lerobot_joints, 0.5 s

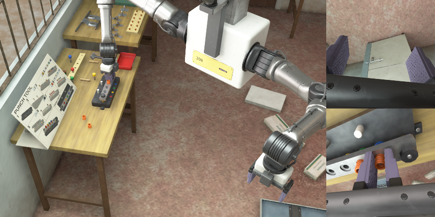R joints -17 113 -46 124 -113 26 113, 215 -523 72, 0 0 -100, -95 -32 0, 16. L joints 123 53 -118 63 108 -98 6, 577 511 436, 0 0 -100, 0 100 0, 94. Torso joints 365. Base. Camera 1327 685 1428, -57 -44 -70, -62 78 2
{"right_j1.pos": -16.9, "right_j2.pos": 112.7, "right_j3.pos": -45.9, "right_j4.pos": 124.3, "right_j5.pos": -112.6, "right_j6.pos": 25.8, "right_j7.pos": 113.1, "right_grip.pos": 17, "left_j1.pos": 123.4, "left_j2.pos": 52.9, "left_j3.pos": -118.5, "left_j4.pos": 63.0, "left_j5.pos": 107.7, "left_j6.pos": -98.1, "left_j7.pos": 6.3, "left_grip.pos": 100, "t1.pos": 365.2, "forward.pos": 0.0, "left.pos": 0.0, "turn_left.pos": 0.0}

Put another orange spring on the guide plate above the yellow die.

{"right_j1.pos": -16.2, "right_j2.pos": 115.5, "right_j3.pos": -46.8, "right_j4.pos": 125.5, "right_j5.pos": -110.1, "right_j6.pos": 24.1, "right_j7.pos": 111.5, "right_grip.pos": 33, "left_j1.pos": 123.4, "left_j2.pos": 52.9, "left_j3.pos": -118.5, "left_j4.pos": 63.0, "left_j5.pos": 107.7, "left_j6.pos": -98.0, "left_j7.pos": 6.4, "left_grip.pos": 100, "t1.pos": 365.5, "forward.pos": -0.1, "left.pos": 0.0, "turn_left.pos": 0.0}
